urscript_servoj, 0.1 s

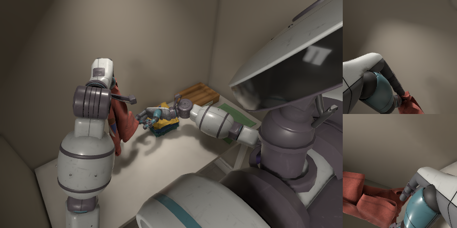R joints 32 29 -24 89 111 -51 24, 667 -51 966, -28 96 4, 93 28 -24, 38, tips 21 18 153, 21 98 155, 9 54 93. L joints 47 21 -18 134 26 -75 17, 651 46 1270, 59 -30 -75, -66 34 -67, 0, tips 12 -53 150, 26 -66 154, 9 -56 78. Torso joints 539. Base. Camera 1 269 1701, 58 -45 -68, -62 -78 -2
servoj([0.5585, 0.5090, -0.4228, 1.5500, 1.9441, -0.8859, 0.4127]) # right
rq_move(174) # right
set_thumb([0.021, 0.018, 0.153]) # right
set_index([0.021, 0.098, 0.155]) # right
set_middle([0.009, 0.054, 0.093]) # right
servoj([0.8141, 0.3618, -0.3142, 2.3409, 0.4539, -1.3042, 0.2982]) # left
rq_move(255) # left
set_thumb([0.012, -0.053, 0.150]) # left
set_index([0.026, -0.066, 0.154]) # left
set_middle([0.009, -0.056, 0.078]) # left
set_torso([0.539])
set_base([0.000, 0.000, 0.0000])

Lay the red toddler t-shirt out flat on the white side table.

servoj([0.5551, 0.4988, -0.4390, 1.5716, 1.9196, -0.8596, 0.4322]) # right
set_index([0.021, 0.099, 0.155]) # right
set_middle([0.009, 0.054, 0.092]) # right
set_thumb([0.023, -0.071, 0.143]) # left
set_index([0.029, -0.044, 0.144]) # left
set_base([0.000, 0.000, -0.0001])
